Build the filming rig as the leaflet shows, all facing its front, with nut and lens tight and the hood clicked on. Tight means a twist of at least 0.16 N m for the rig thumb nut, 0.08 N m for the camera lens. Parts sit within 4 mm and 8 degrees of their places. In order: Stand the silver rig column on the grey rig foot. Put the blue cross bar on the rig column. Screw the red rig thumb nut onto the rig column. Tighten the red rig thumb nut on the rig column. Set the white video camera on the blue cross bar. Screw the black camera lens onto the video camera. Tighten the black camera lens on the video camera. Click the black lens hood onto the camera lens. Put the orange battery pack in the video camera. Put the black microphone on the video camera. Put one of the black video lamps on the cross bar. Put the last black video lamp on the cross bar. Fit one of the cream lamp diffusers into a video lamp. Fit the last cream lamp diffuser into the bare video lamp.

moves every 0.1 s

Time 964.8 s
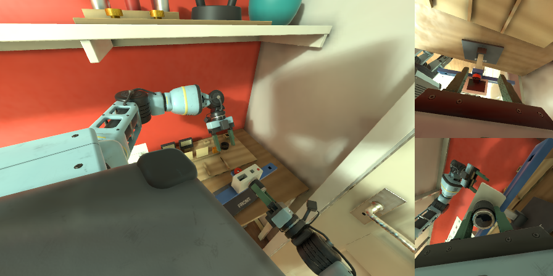C539 R545611320448495586556574538045e594601200 L522607364527583451588500548066e440552354 E551539

R499500502
R499500502
R498500502
hold
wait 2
R499501502493499512500
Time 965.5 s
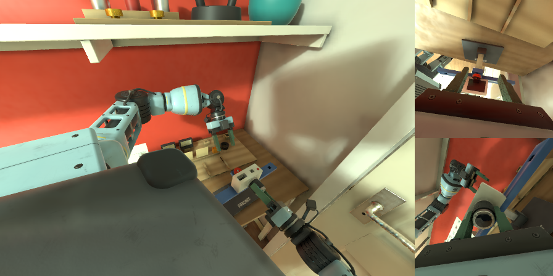C539 R545611320448495586554576537045e594601200 L522607364527583451588500548066e440552354 E551539

R499501502485498525500
R499501501479498535500
R499501501474497543500
R499502501472497547500
R499502501471497547500
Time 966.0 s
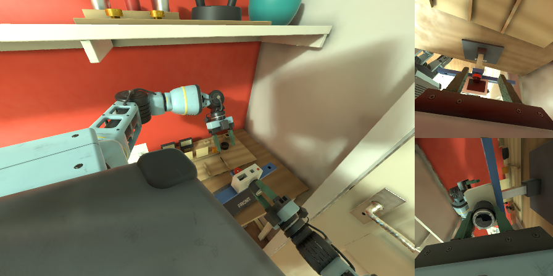C539 R545611320448494585484599497045e597597202 L522607364527583451588500548066e440552354 E551539

R499502502471497546500e507486508
R499502502471497547500
R498503502471497547500
R498503501471497547500
R498503502470497547500e506484510
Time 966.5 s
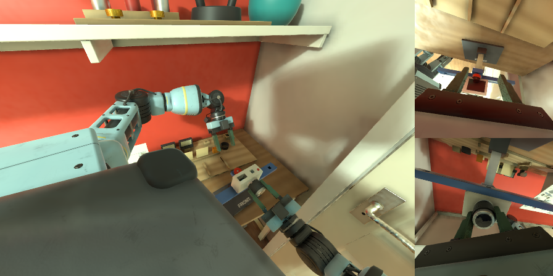C539 R545610320449494586419537454045e600591205 L522607364527583451588500548066e440552354 E551539

R498503502470497546500
R498503502471497546500
R498504502471497547500
R498504502471497547500e503483512
R498504502470496547500e502483512
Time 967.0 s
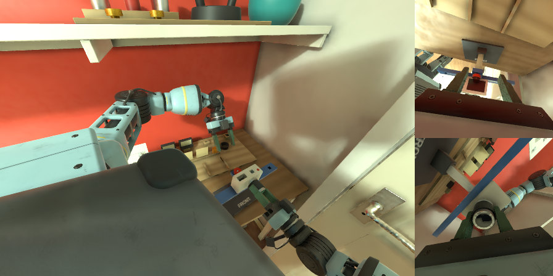C539 R545610320449493586434439456045e602582210 L522606364527583451588500548066e440551354 E551539

R498503502470496546500e501486510
R498503502470497546500
R498503501471497547500e500490509
R498503501472497545500
R499503502477498537500
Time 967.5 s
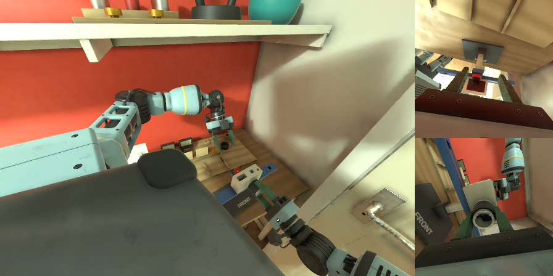C539 R545610320449494586510401499045e603575214 L522606363527583451588500548066e440551354 E551539

R499503501483498527500e498494505
R499503501490499515500
R498502502
hold
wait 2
R499503500
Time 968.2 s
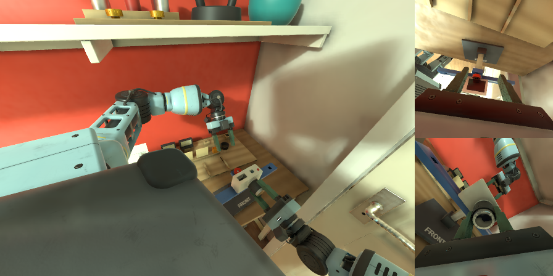C539 R545610320449494586529405511045e603574215 L522607364527583451588500548066e440552354 E551539

hold
R500502499
R500502498
R501502498
R501502497
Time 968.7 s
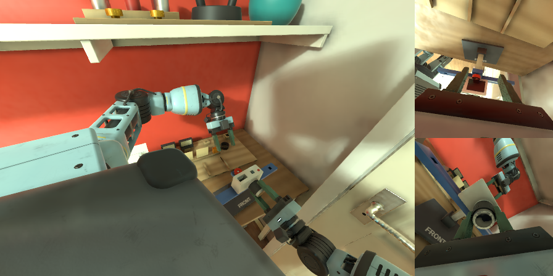C539 R545610319449494586529405510045e604574214 L522607364527583451588500548066e440552354 E551539

R502502497
R502502497
R502502496
R503502495
R500500499500500500500
R500501500
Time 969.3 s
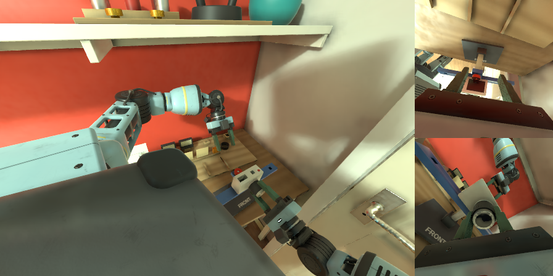C539 R545610319449493586529405510045e604575214 L522607364527583451588500548066e440552354 E551539

hold
hold
hold
hold
R500503500497499499500
R500504500496499499513
